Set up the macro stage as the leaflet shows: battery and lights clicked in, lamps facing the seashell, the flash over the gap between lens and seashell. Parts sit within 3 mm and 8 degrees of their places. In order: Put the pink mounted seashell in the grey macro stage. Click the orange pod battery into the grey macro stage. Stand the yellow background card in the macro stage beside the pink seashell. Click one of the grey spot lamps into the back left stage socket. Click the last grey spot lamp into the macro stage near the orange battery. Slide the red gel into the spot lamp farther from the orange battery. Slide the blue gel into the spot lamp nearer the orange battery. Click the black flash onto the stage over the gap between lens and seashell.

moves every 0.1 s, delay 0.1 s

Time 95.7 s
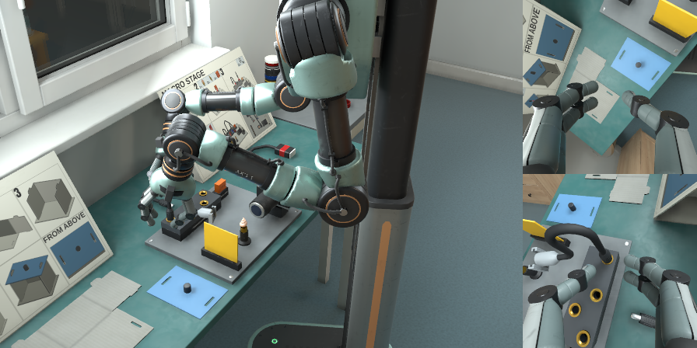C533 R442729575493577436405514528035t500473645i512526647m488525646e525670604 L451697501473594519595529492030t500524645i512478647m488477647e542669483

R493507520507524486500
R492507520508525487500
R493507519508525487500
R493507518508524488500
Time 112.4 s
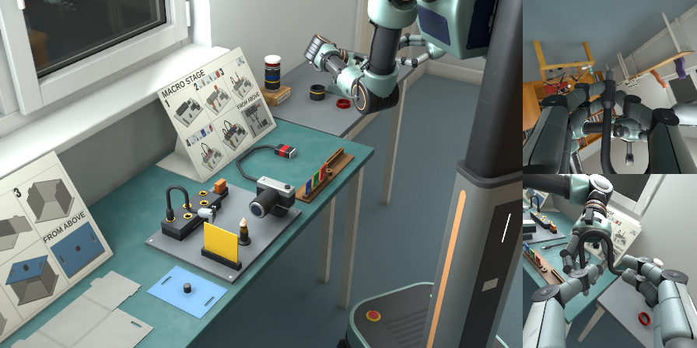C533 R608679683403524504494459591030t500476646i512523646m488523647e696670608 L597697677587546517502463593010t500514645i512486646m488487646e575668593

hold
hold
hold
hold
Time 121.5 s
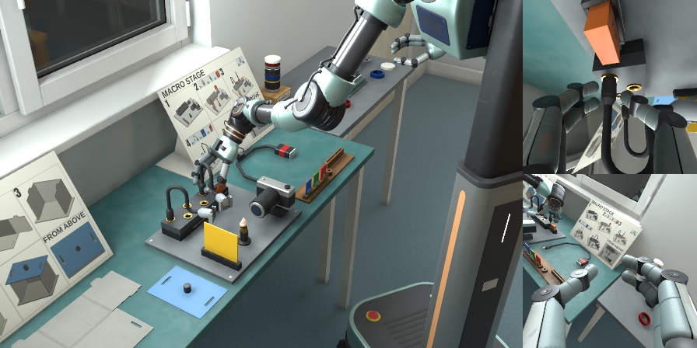C533 R608679683403524504494459591030t500476646i512523646m488523647e696670608 L463738593447575460561501421029t500524645i512477646m488478646e536659557

Lt500502500i500499500
L504495502
L509486506
L512479507
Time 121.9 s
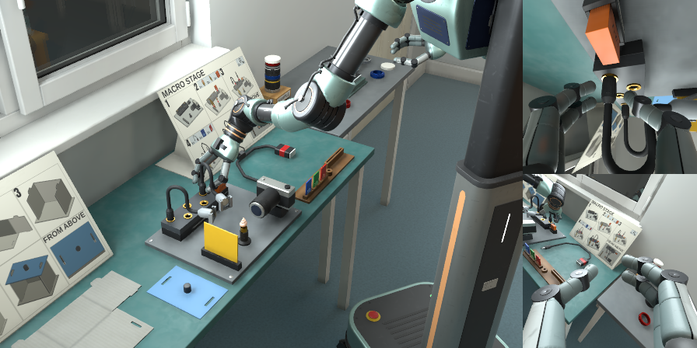C533 R608679683403524504494459591030t500476646i512523646m488523647e696670608 L464736594447575460561501421035t500526645i512475646m488475647e536660557

L511477506
L516482508501498499500
L526492513504496497500
L537501517506494495500
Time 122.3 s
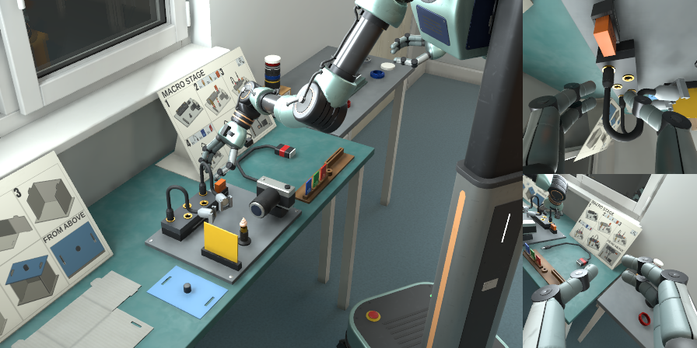C533 R608679683403524504494459591030t500476646i512523646m488523647e696670608 L471728597449577461562502422035t500526645i512475646m488475647e536659554

L543505519507493495500
L547507519508493495500
L549509516508493495500
L548510513507493495500
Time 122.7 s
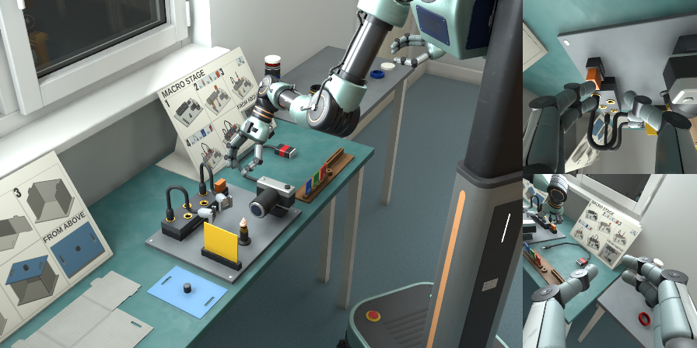C533 R608679683403524504494459591030t500476646i512523646m488523647e696670608 L490731606459584465570505429035t500526645i512475646m488475647e544663555

L549511509507493494500
L546510506506494494500
L539508505505495495500
L527506503504496496500
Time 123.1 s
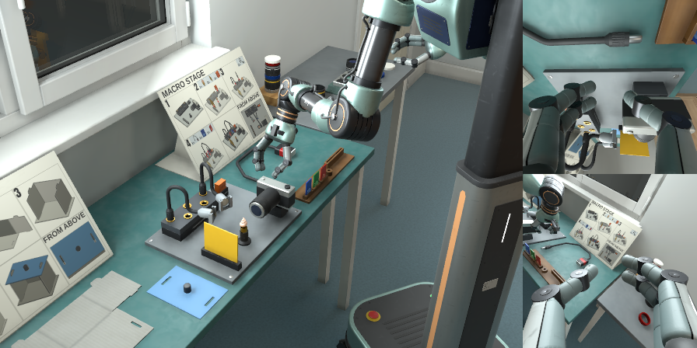C533 R608679683403524504494459591030t500476646i512523646m488523647e696670608 L510736610469590470577505436035t500526645i512475646m488475647e556667555

L512503501
hold
hold
L500499499
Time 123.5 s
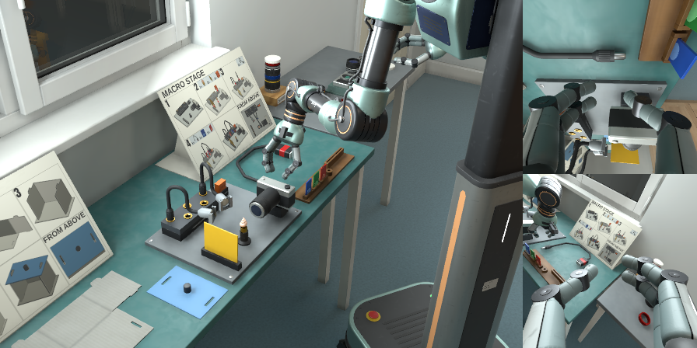C533 R608679683403524504494459591030t500476646i512523646m488523647e696670608 L515738610472592471579505439035t500526645i512475646m488475647e560668555

hold
hold
L501500498
L500501498
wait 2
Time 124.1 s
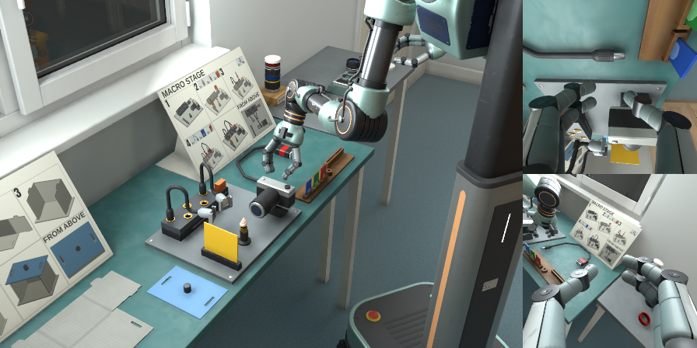C533 R608679683403524504494459591030t500476646i512523646m488523647e696670608 L515738610472592471579505439035t500526645i512475646m488475647e560668554

hold
R501497499 L501497500
R501491499e500492500 L501491500e500492501
R501484499e500483500 L501483499e500483501
R501477499e500478500 L501477499e500478500
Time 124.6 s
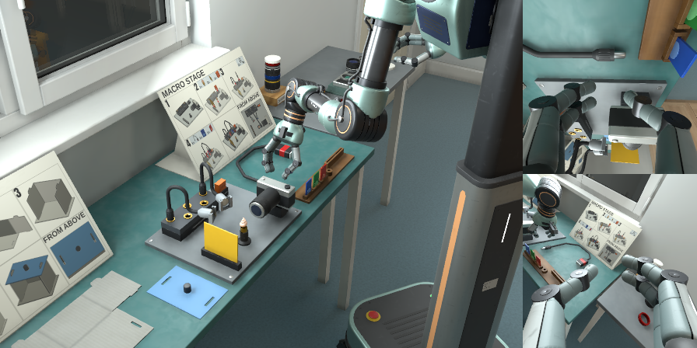C533 R608678683403524504494459591030t500476646i512523646m488523647e696669608 L515736610472592471579505439035t500526645i512475646m488475647e560667554

R501473499e500479500 L501473499e499478499
R501474499e500480500 L500474499e499479499
R501477499e500480500 L500477499e499480500
R500479499e500480500 L500479499e500480500
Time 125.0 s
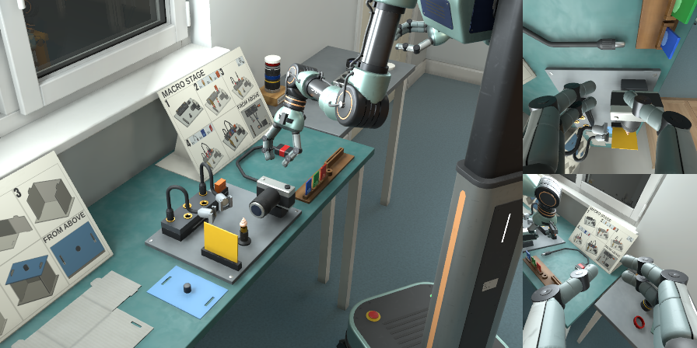C533 R608667683403524504494459591030t500476646i512523646m488523647e696660608 L515726610472592472579505438035t500526645i512475646m488475647e560657554

R500481499e499480500 L501481499e500480501
R501481499e500480500 L501481499e501480501
R501483499e500480499 L501483499e501480502
R501490499e500485499 L501490499e501485502
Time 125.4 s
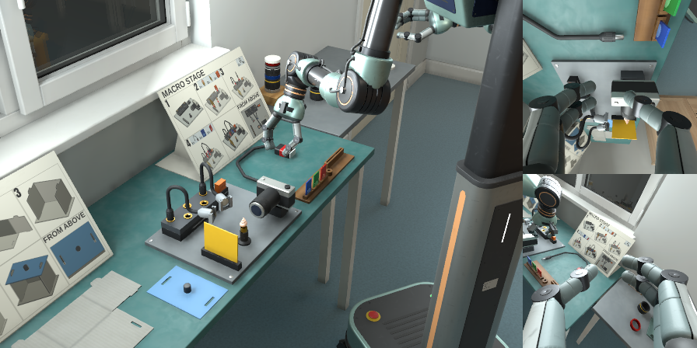C533 R608658683403524504494459591030t500476646i512523646m488523647e696651608 L515717610472592471579505439035t500526645i512475646m488475647e560648554

hold
hold
hold
hold
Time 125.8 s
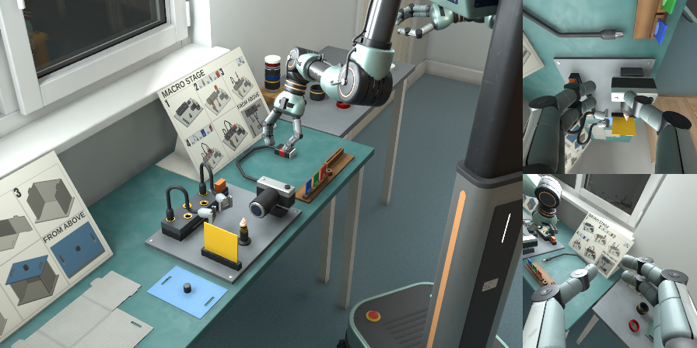C533 R608656683403524504494459591030t500476646i512523646m488523647e696647608 L515715610472592471579505439035t500526645i512475646m488475647e560645555

L503500500m500501500
L515508506501499498500t500498500i500501500m500502500
L530517512503497496500t500489497i500508498m500509498
L540523516504496496500t500497500i500502500m500503500
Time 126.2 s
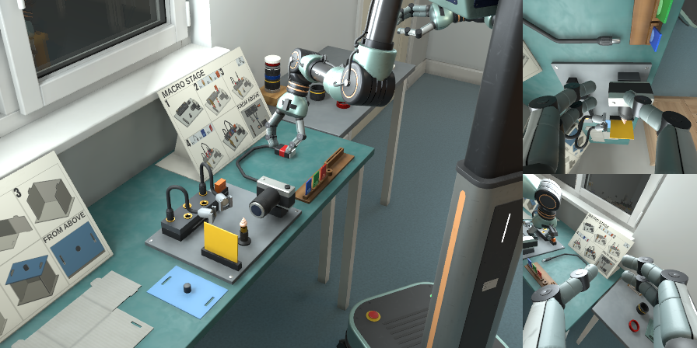C533 R608656683403524504494459591030t500476646i512523646m488523647e696647608 L519718612475593472580504440033t500526645i512475646m488476647e562645556

L544526518503497496500t500489497i500509498m500509497
L545526519503497496500t500503502i500499501m500498501
L544525518503497496500t500503501
L539521515504498497500
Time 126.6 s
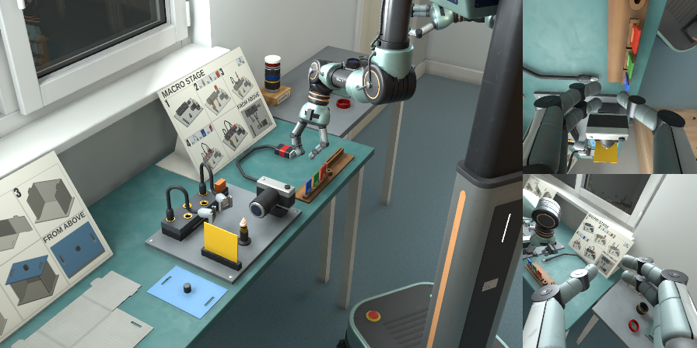C533 R608656683403524504494459591030t500476646i512523646m488523647e696647608 L538729620482595475583501444021t500519644i512481646m488482646e576648564

L531516511503498497500
L518508506
L507502502501500499500
hold
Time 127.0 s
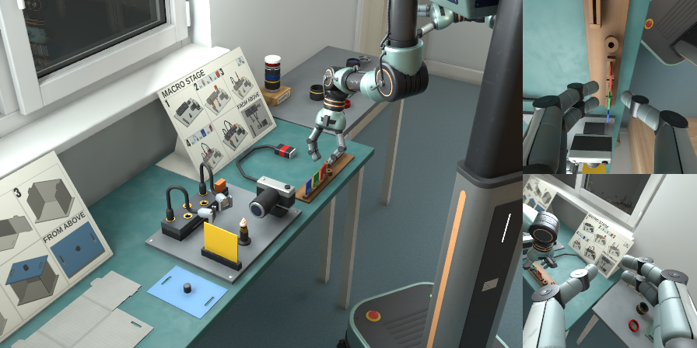C533 R608656683403524504494459591030t500476646i512523646m488523647e696647608 L549735625485596478584500446027t500523645i512478646m488479647e584648569

hold
hold
hold
L500510499
L500519499501499500500
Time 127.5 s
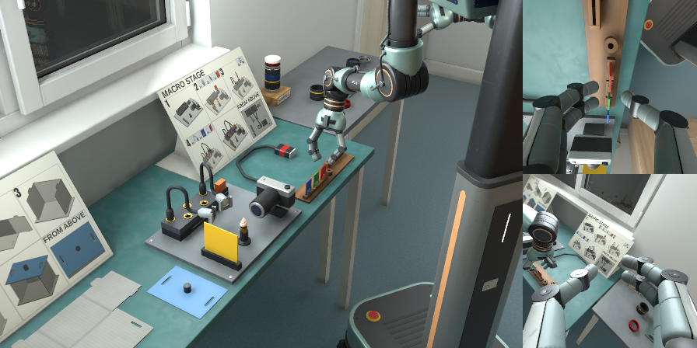C533 R608656683403524504494459591030t500476646i512523646m488523647e696647608 L550735624486597478584500446027t500523645i512478646m488479647e584648569

L500521499
L500517499
L500509499
hold
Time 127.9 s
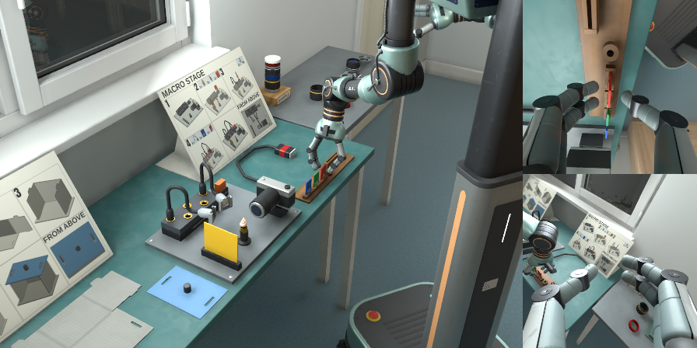C533 R608656683403524504494459591030t500476646i512523646m488523647e696647608 L550744624486597478584500446028t500523645i512478646m488479647e582648572

hold
Lt500496500i500504500m500505500
hold
Lt500496500i500504500m500506500
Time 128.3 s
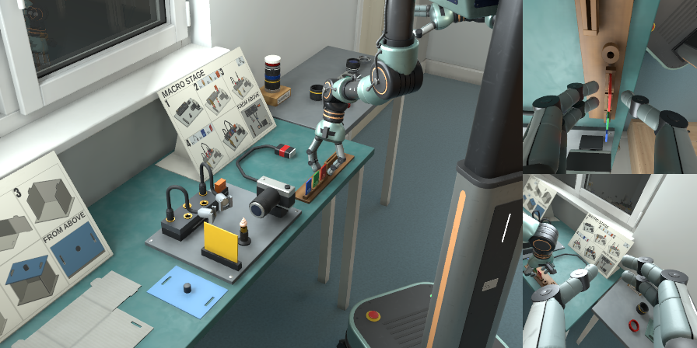C533 R608656683403524504494459591030t500476646i512523646m488523647e696647608 L550744624486597479584500446027t500522645i512479646m488479647e582648572

Lt500496500i500505500m500506500
Lt500496500m500506500
Lt500496500i500504500m500506499
Lt500496500i500505500m500506499
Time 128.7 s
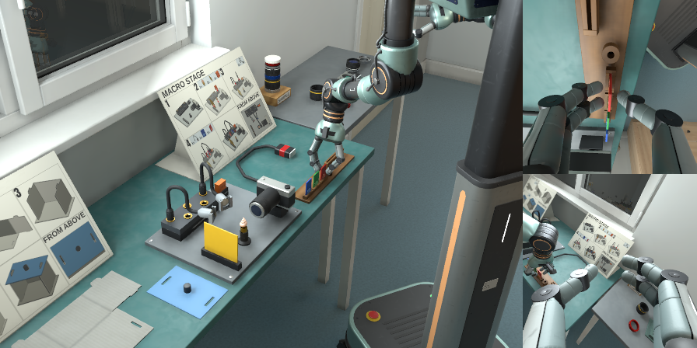C533 R608656683403524504494459591030t500476646i512523646m488523647e696647608 L550744624486597479584500446015t500517645i512484646m488486647e582648572

Lt500496500m500505500
Lt500496500i500505500m500504500
Lt500496500i500505500m500504500
Lt500496500i500505500m500504500
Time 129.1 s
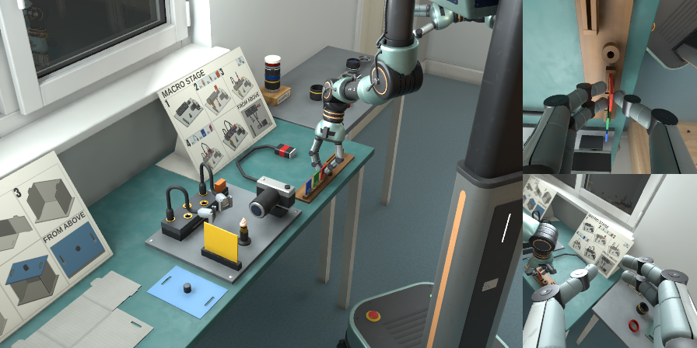C533 R608656683403524504494459591030t500476646i512523646m488523647e696647608 L550744624486597479584500446005t500512645i512489646m488492647e582648572

Lt500496500i500505500
L500498499t500499500i500501500m500501500
L500492499t500490495i500507497m500508496
L500485499t500481490i500514493m500515492
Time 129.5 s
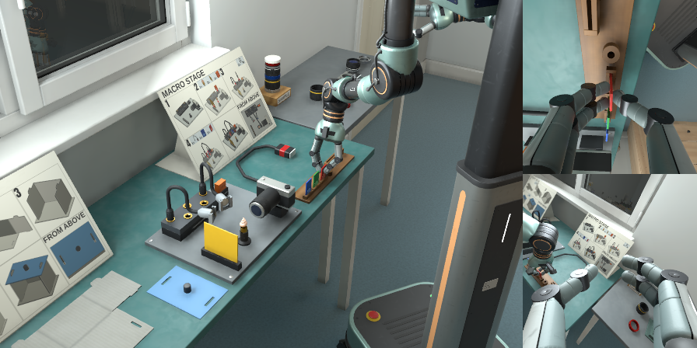C533 R608656683403524504494459591030t500476646i512523646m488523647e696647608 L549744624486597479584500446001t500511646i512492647m488493647e582648572

L501483499t500475485i500519490m500520489
L501484499t500477486
L500490499t500477486i500519490m500520489
hold
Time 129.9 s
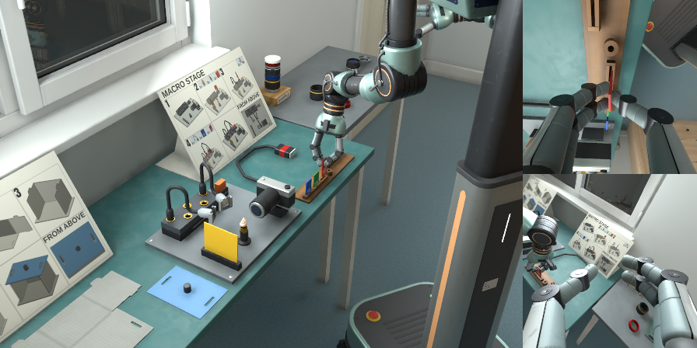C533 R608656683403524504494459591030t500476646i512523646m488523647e696647608 L550738624486597479584500446000t500508644i512494646m488495646e583648569

L500499499
hold
L498498500501500501500
L484494502505499504500
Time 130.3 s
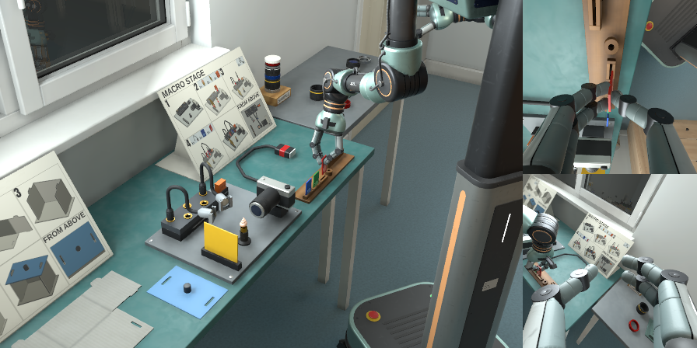C533 R608656683403524504494459591030t500476646i512523646m488523647e696647608 L549737624486597479584500446000t500508644i512494646m488495646e583648569

L467488503510497507500
L456485495510496509500
L452486485508497509500
L452486476506497509500
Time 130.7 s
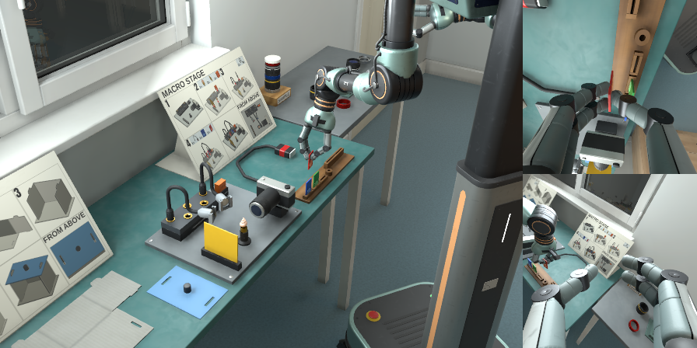C533 R608656683403524504494459591030t500476646i512523646m488523647e696647608 L535732624476597490586516451000t500508644i512494646m488495646e575647560

L454486471505497509500
L458487467504497508500
L460487464503496508500
L462487463502495507500
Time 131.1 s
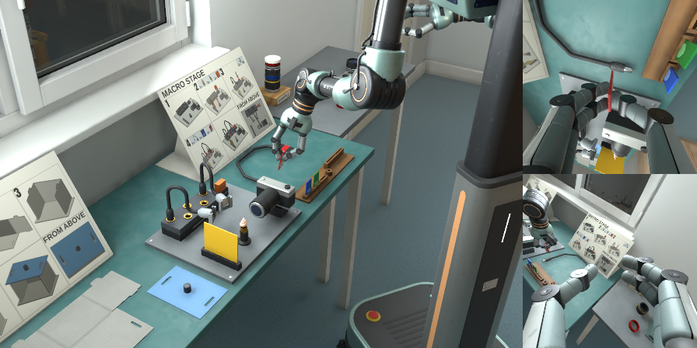C533 R608656683403524504494459591030t500476646i512523646m488523647e696647608 L516727613466594495585528456000t500508644i512494646m488495646e565644548

L462487461502495507500
L465487459503495506500
L468487457502495506500
L470487455501495506500
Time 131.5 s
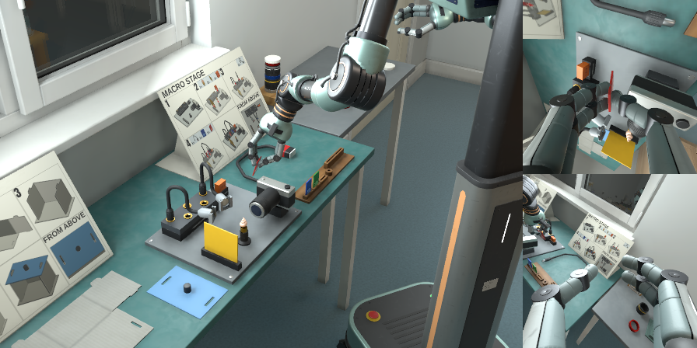C533 R608656683403524504494459591030t500476646i512523646m488523647e696647608 L500722597457590495585538463000t500508644i512494646m488495646e550633533

L472488454501496505500
L474490452499496505500
L475492451498495505500
L476494451498494504500
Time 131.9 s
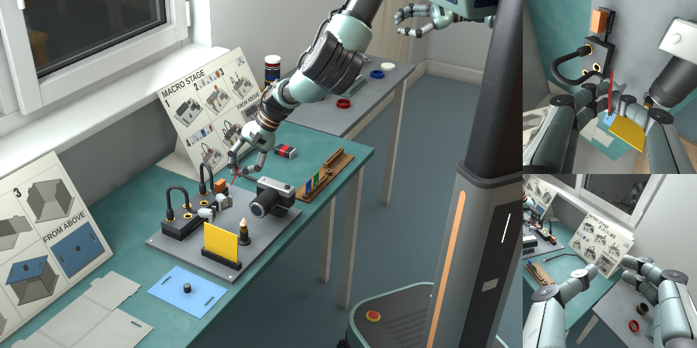C533 R608656683403524504494459591030t500476646i512523646m488523647e696647608 L486717577451587493584545469000t500508644i512494646m488495646e536617522

L478498453499494503500
L485508467499496502500
L492515481500497502500
L498511492500498501500
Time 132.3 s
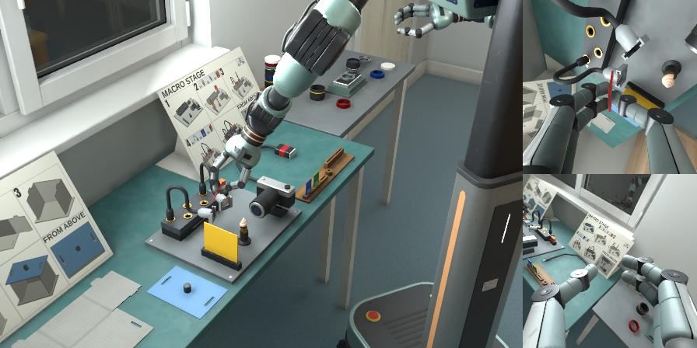C533 R607656683403524504494459591030t500476646i512523646m488523647e696647608 L477717558448584488584548475000t500508644i512494646m488495646e530607519

hold
Lt500478488m500521489
hold
hold
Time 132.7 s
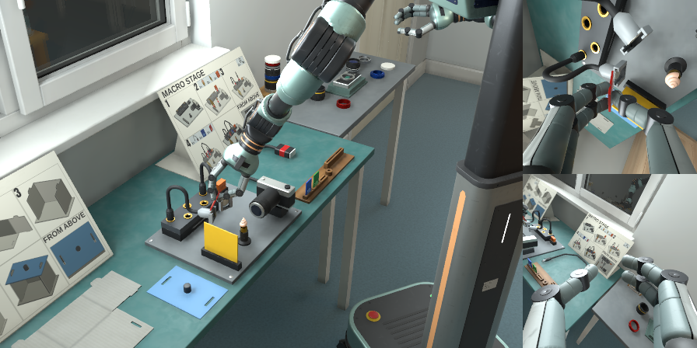C533 R608656683403524504494459591030t500476646i512523646m488523647e696647608 L476720556447584487584549476000t500508644i512494646m488495646e532611519

hold
hold
L501499501
hold
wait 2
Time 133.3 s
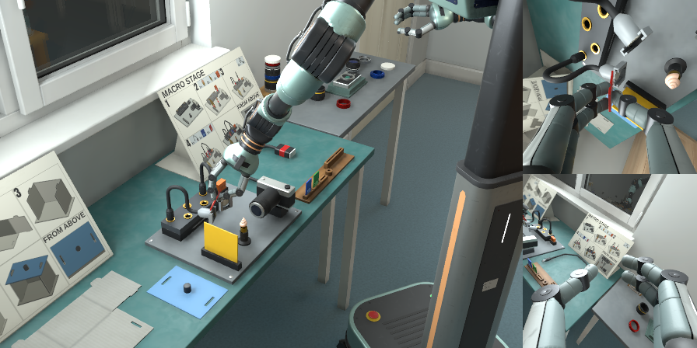C533 R608656683403524504494459591030t500476646i512523646m488523647e696647608 L476720556447584487584549476000t500508644i512494646m488495646e533611519

L501501499501501500500
L502503498
L502503498
L501502499
L502501499
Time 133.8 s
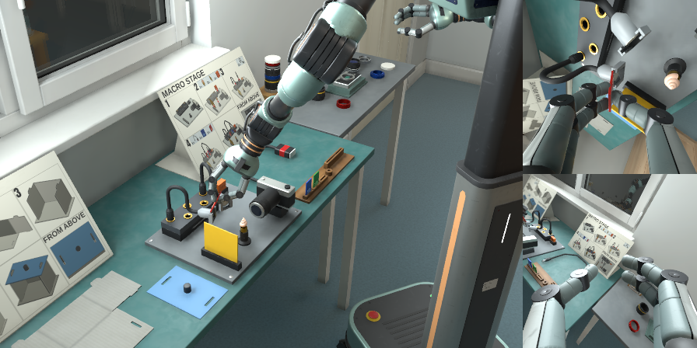C533 R608656683403524504494459591030t500476646i512523646m488523647e696647608 L476722556447584488584549476000t500508644i512494646m488495646e533611519

hold
L501499499499500497500
L500498500499500494500
L496498501497500488500
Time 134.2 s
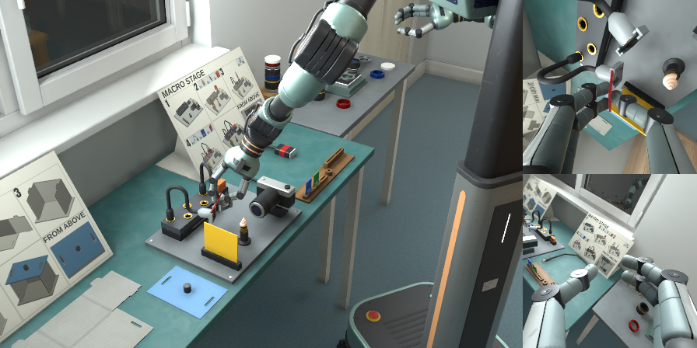C533 R608656683403524504494459591030t500476646i512523646m488523647e696647608 L476722556449585488585547476000t500508644i512494646m488495646e533611519

L493498501496500482500
L491498502495500480500
L490498503496500480500
L492499503497500484500
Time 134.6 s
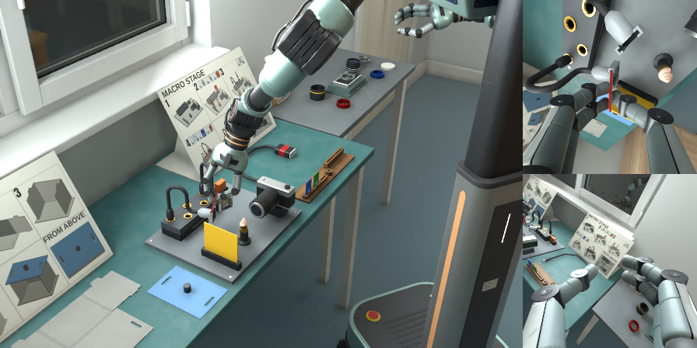C533 R608656683403524504494459591030t500476646i512523646m488523647e696647608 L474722556469593483593526473000t500508645i512494646m488495646e525608524

L496500502498500489500
L499500501499500494500
hold
hold
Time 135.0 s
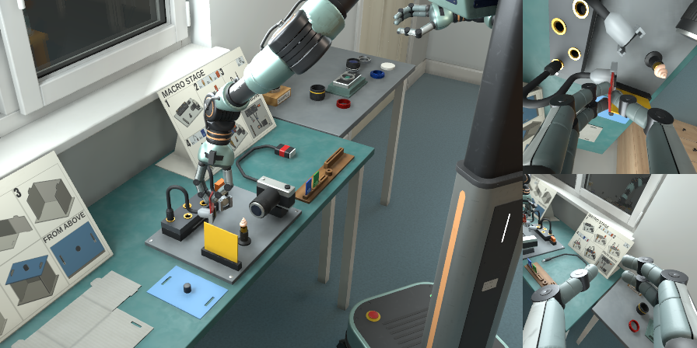C533 R607656683403524504494459591030t500476646i512523646m488523647e696647608 L472722557486597479596508473000t500508645i512494646m488495646e522611530

hold
L501505500
L501510500
L501512500
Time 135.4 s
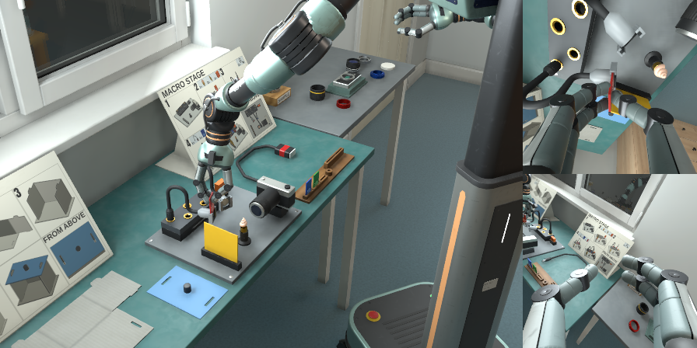C533 R608656683403524504494459591030t500476646i512523646m488523647e696647608 L471723557486597479596508473000t500508645i512494646m488495646e523612530

L501510500
L501506500
hold
hold
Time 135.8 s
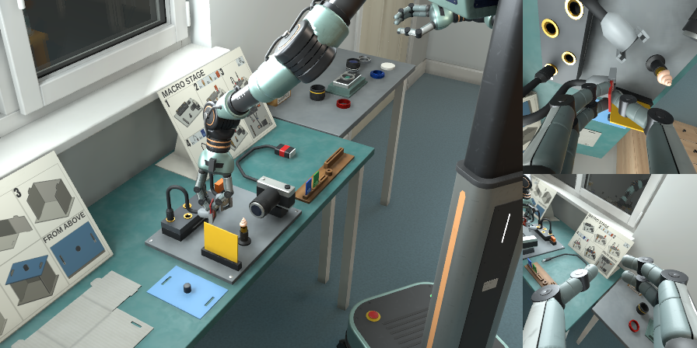C533 R608656683403524504494459591030t500476646i512523646m488523647e696647608 L472728557486597479596508473000t500508645i512494646m488495646e525617533

Lt500483492i500515493m500516492
Lt500494498i500505498m500506498
Lt500501500i500499500m500499500
Lt500502500i500498500m500498500
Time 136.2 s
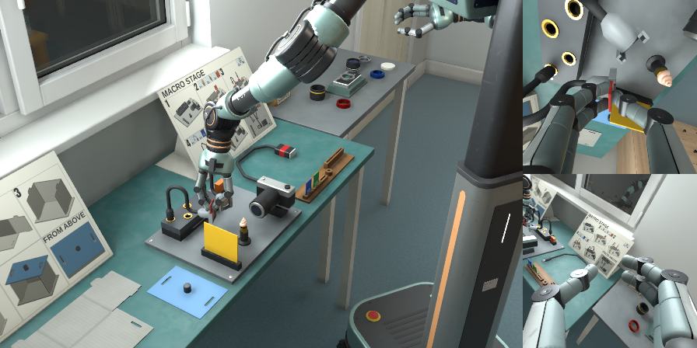C533 R608656683403524504494459591030t500476646i512523646m488523647e696647608 L472728557486597479596508473000t500509645i512494646m488495646e525617533

Lt500503500i500497500m500497500
Lt500504500i500496500m500496500
Lt500513500i500487500m500485500
Lt500511500
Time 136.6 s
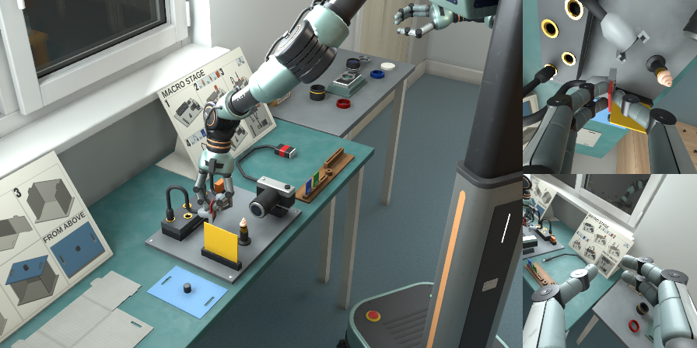C533 R608656683403524504494459591030t500476646i512523646m488523647e696647608 L472728557486597479596508473004t500512645i512490646m488492647e525617533

Lm500489500
hold
L501497500i500498500
L501487499
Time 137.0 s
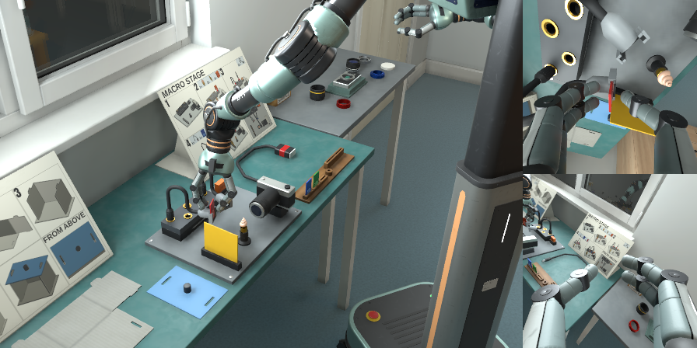C533 R608656683403524504494459591030t500476646i512523646m488523647e696647608 L472728557486597479596508473027t500523645i512479647m488478647e525617533

L502478501
L509477509500502499500
L518481520500504498500
L528488529499506499500
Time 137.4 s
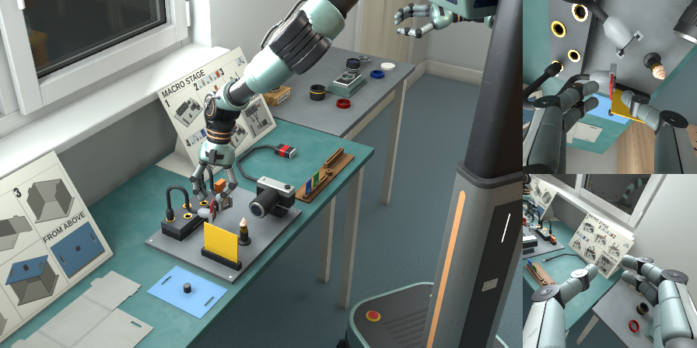C533 R607656683403524504494459591030t500476646i512523646m488523647e696647608 L473721559486597480596508472028t500523645i512478647m488478647e522610529

L537495534499507499500
L542500534499507499500
L544502533499507499500
L544503532499506500500
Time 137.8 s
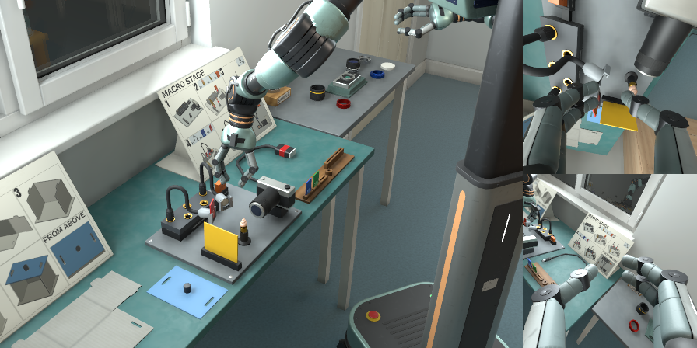C533 R608656683403524504494459591030t500476646i512523646m488523647e696647608 L488719572486597480592506462028t500523645i512478647m488478647e526614528

L545504533499505500500
L544506532499505500500
L543508532499504500500
L543512531499504500500
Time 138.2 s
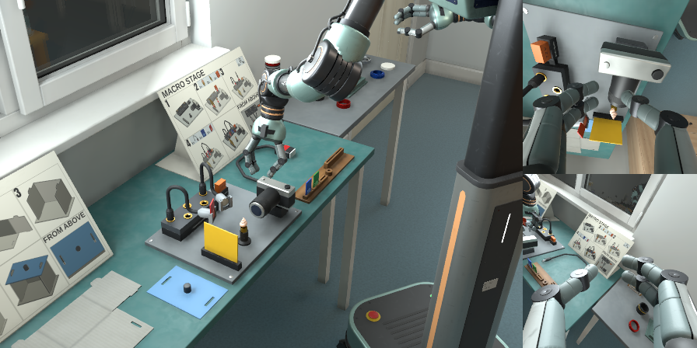C533 R608656683403524504494459591030t500476646i512523646m488523647e696647608 L506721586484597479589505454028t500523645i512478647m488478647e541629532

L543516529499504500500
L543521525499504499500
L542523522499504498500
L536521519499503498500
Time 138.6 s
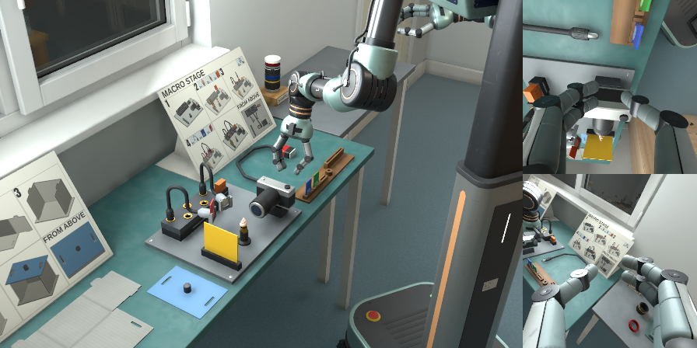C533 R608656683403524504494459591030t500476646i512523646m488523647e696647608 L525728599484596479586503449028t500523645i512478647m488478647e562642543

L529517517500503498500
L516509510500502498500
L506503502
hold
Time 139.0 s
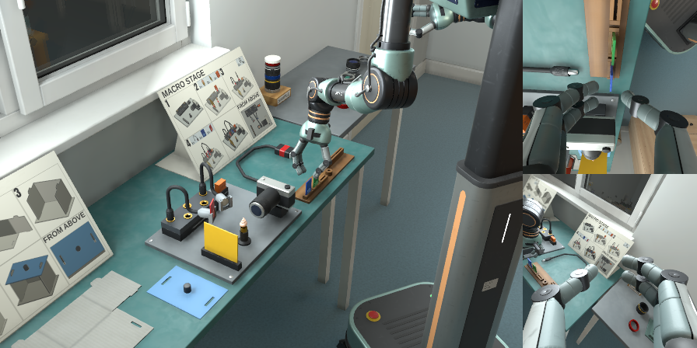C533 R608656683403524504494459591030t500476646i512523646m488523647e696647608 L537735606486597478584500446028t500523645i512478647m488478647e574646552

hold
hold
hold
L500499499
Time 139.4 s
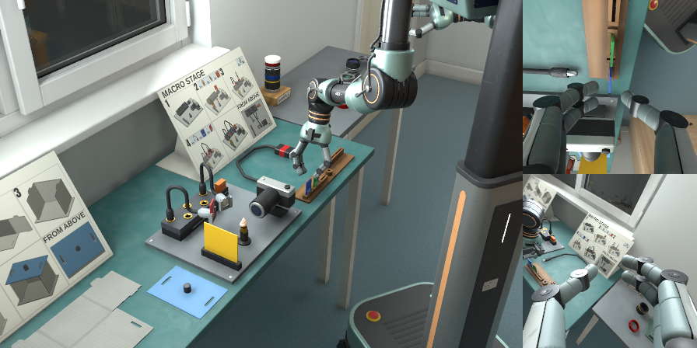C533 R608656683403524504494459591030t500476646i512523646m488523647e696647608 L537736606486597478584500446028t500523645i512478647m488478647e574646552

L499499498
hold
hold
hold
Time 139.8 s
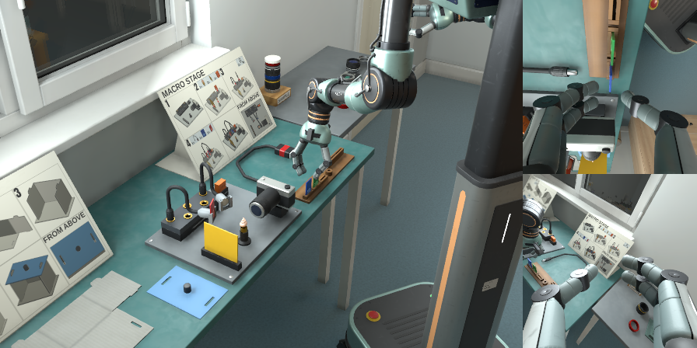C533 R608656683403524504494459591030t500476646i512523646m488523647e696647608 L537735605486597478584500446028t500523645i512478647m488478647e573645552

L501510500
L501520500
L501521500
L501516500
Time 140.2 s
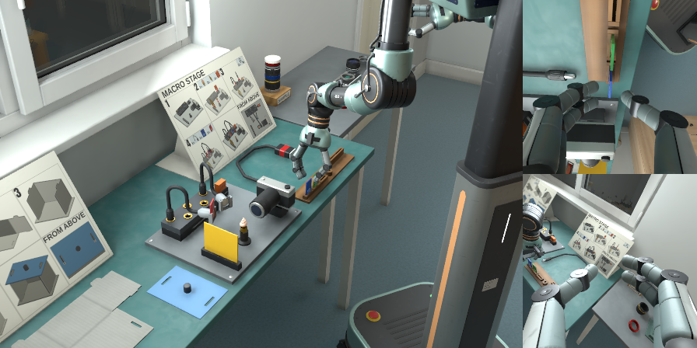C533 R608656683403524504494459591030t500476646i512523646m488523647e696647608 L537740606486597478584500446028t500523645i512478647m488478647e573646554

L500509500
hold
hold
L501499499
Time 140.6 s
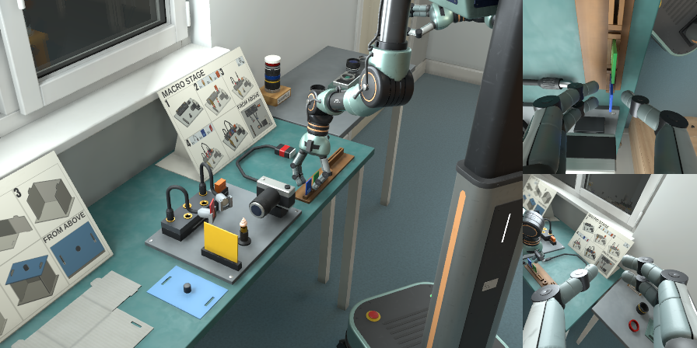C533 R608656683403524504494459591030t500476646i512523646m488523647e696647608 L537745606486597478584500446028t500523645i512478647m488478647e573647557

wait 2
Lt500496500i500505500m500505500
hold
Lt500496500i500505500m500505500
Lt500496500i500505500m500506500
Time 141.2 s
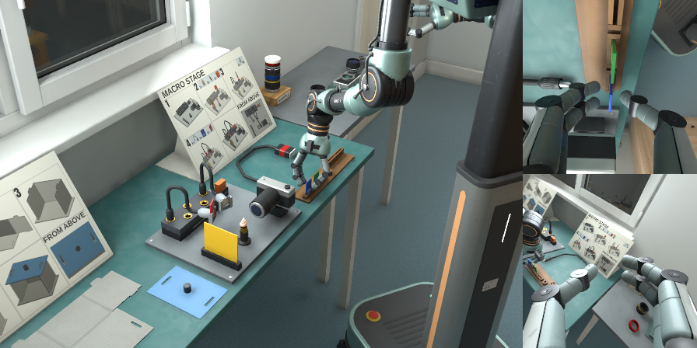C533 R608656683403524504494459591030t500476646i512523646m488523647e696647608 L537745606486597478584500446023t500520645i512481647m488481647e573647557

Lt500496500i500505500m500506500
Lt500496500i500505500m500506500
Lt500496500i500505500m500506500
Lt500496500i500505500m500506500
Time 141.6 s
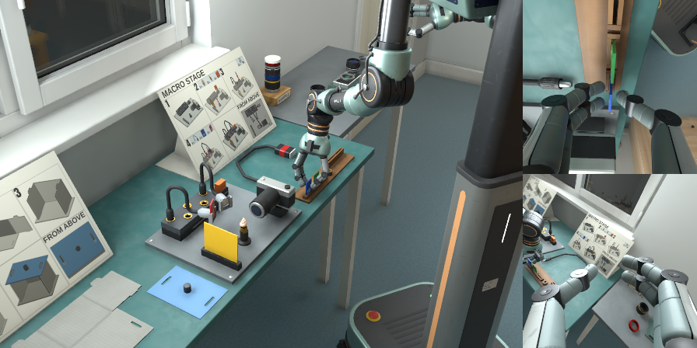C533 R608656683403524504494459591030t500476646i512523646m488523647e696647608 L537745606486597478584500446012t500516645i512486647m488487647e573647557

Lt500496501i500505500m500506500
Lt500496501i500505500m500506500
Lt500495500i500505500
Li500504500m500502500
